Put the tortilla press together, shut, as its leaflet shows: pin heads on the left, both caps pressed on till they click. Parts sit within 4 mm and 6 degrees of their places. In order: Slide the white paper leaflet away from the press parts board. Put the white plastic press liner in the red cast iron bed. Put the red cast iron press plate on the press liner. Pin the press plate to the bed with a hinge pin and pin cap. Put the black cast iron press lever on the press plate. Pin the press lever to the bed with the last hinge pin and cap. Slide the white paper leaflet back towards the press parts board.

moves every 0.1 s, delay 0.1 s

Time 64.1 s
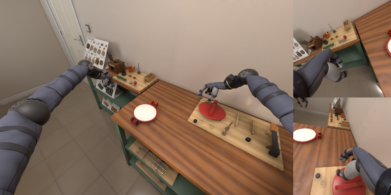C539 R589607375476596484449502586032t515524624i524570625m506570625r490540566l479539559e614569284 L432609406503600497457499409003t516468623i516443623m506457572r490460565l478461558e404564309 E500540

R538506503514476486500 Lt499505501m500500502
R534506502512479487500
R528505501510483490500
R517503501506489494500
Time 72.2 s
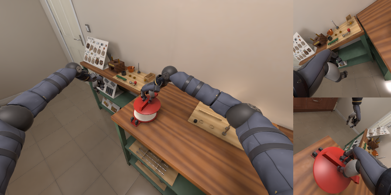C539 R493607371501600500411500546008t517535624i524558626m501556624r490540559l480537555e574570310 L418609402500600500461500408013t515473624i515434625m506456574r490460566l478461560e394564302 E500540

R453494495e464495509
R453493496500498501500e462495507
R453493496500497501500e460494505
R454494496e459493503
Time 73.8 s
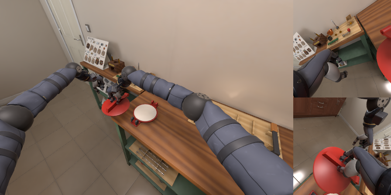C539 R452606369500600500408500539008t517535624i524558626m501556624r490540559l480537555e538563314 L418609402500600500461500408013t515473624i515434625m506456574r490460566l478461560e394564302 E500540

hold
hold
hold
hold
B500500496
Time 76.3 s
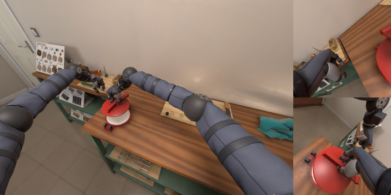C539 R452611369495600501407495536008t517535624i524558626m501556624r490540559l480537555e542567314 L418613402500600500461500408013t515473624i515434625m506456574r490460566l478461560e394567302 E500540

R503521500502493508500e510513498 L501521500
R501511498501495506500e504509499 L500510498
R501503497e503504499 L500501497
R501497498501499502500e502500501
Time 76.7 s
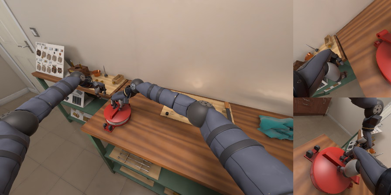C540 R452621369485599502405485527008t517535624i523558626m501556624r490540559l480537555e544571313 L418622402500600499461500408013t515473624i515434625m506456574r490460566l478461560e395570301 E500540

Re502498501
R501495499500500500500
hold
R500495498
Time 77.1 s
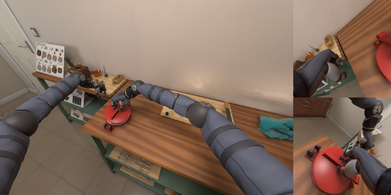C539 R452621369484599503405483526008t517535624i523558626m501556624r490540559l480537555e544572313 L418621401500600500461500408013t515473624i515434625m506456574r490460566l478461560e395570302 E500540

R500497498501500502500
R500498498501500503500
R501499499
R501499499
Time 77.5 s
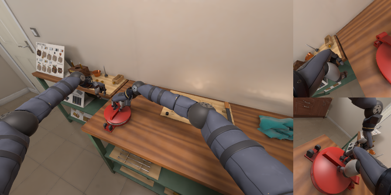C539 R452622369482598503405481526008t517535624i523558626m501556624r490540559l480537555e545573313 L418621402500600500461500408013t515473624i515434625m506456574r490460566l478461560e395570302 E500540

R501498498
R502496497
hold
R503496498500500499500
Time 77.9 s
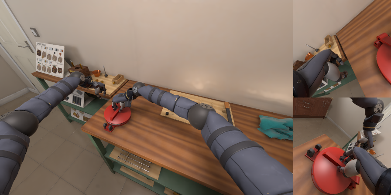C539 R452623369481598503405481526008t517535624i523558626m501556624r490540559l480537555e545574312 L418621402500600500461500408013t515473624i515434625m506456574r490460566l478461560e395570302 E500540

R501497499498500496500
R498497500497500493500
R495497501497500492500
R495498501497500491500
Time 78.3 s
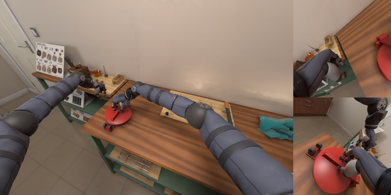C539 R452624369489599500404489526008t517535624i523558626m501556624r490540559l480537555e539571312 L418621402500600500461500408013t515473624i515434625m506456574r490460566l478461560e395570302 E500540

R497497500498500494500
hold
hold
hold
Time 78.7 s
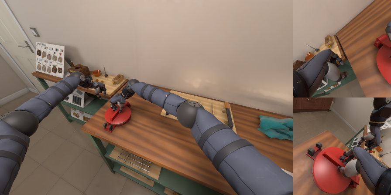C539 R451625369496600497404497527008t517535624i523558626m501556624r490540559l480537555e534570312 L418622402500600500461500408013t515473624i515434625m506456574r490460566l478461560e395570302 E500540

hold
hold
R500497498
R501499498500500499500
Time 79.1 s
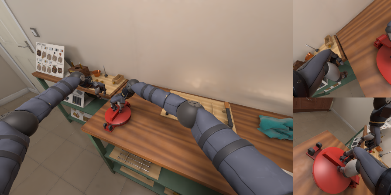C539 R451625369496600497404496527008t517535624i523558626m501556624r490540559l480537555e534570312 L418621402500600500461500408013t515473624i515434625m506456574r490460566l478461560e395570302 E500540

R502501499
R501501499
R500501499
R500500499
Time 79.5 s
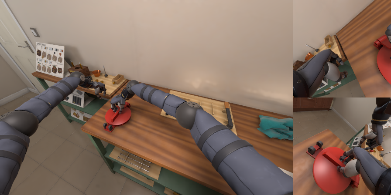C539 R452628369497600497404497527008t517535624i523558626m501556624r490540559l480537555e533571311 L418621402500600500461500408013t515473624i515434625m506456574r490460566l478461560e395570302 E500540

hold
R501495499
hold
hold
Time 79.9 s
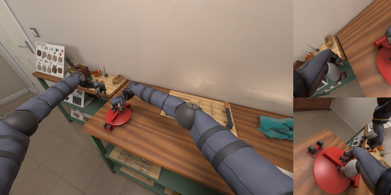C539 R452628369497600497404498527007t517535624i523558626m501556624r490540559l480537555e533571311 L418621402500600500461500408013t515473624i515434625m506456574r490460566l478461560e395570302 E500540

hold
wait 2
R500499499t501518493i498490496m502492496l499500500
R500500499t499500500i500499500m500499500l500500501
Rt500499500i500502500m500502500l501500500
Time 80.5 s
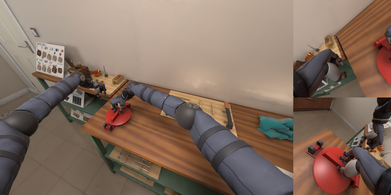C539 R451628370496600497404497527009t517534624i523559626m501556624r490540559l479537555e532571311 L418621402500600500461500408013t515473624i515434625m506456574r490460566l478461560e395570302 E500540

Rt500498500i500503500m499503500l501500500
Rt500497500i500504500m499504500
R501499499t500493499i500508499m500508500r500500502l500501501
R501495499t499493500i500507500m502508501r500500503l500501502
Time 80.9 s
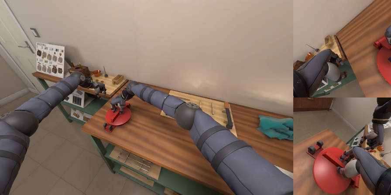C539 R451628370496600497404497527016t517531624i523562626m500560625r490540559l480537555e532571312 L418621402500600500461500408013t515473624i515434625m506456574r490460566l478461560e395570302 E500540

R501488500t499495500m503507501r500500504
R500480500m504504500r500500504
R500473500t499500500m503502500r500501503l500501501
R501469499m503501500r500500502
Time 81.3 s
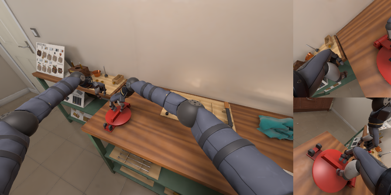C539 R451620370496600497404497527029t516525624i523568626m505568625r490540564l479538558e534567313 L418621402500600500461500408013t515473624i515434625m506456574r490460566l478461560e395570302 E500540

R501469499r500500502l500501501
R500481499
R500494500l500500501
Rl500500501
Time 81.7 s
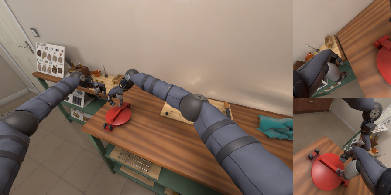C539 R451611369496600497404497527029t515525624i523568626m506568625r490540566l479539559e536563314 L418621402500600500461500408013t515473624i515434625m506456574r490460566l478461560e395570302 E500540

hold
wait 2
R500500500
R500501501
hold
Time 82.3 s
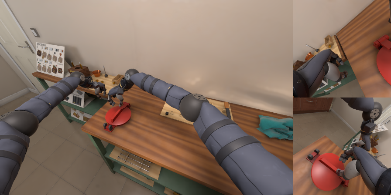C539 R451611369496600497404497527029t515525624i523568626m506568625r490540566l479539559e535563314 L418621402500600500461500408013t515473624i515434625m506456574r490460566l478461560e395570302 E500540

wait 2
Rt500499500i500502500m500499500
Rt499492502i499511502m499491494
Rt499478502i496524502m499478477
Rt500470500i494528499m500477461
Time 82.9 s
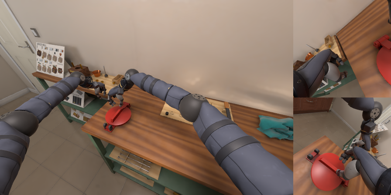C539 R451612370496600497404497527033t515521625i523575627m506563622r490540566l479539559e535563314 L418621402500600500461500408013t515473624i515434625m506456574r490460566l478461560e395570302 E500540

Rt500471497i493526496m501487460
Rm501496472
R501500500t500491498
Rm500499495
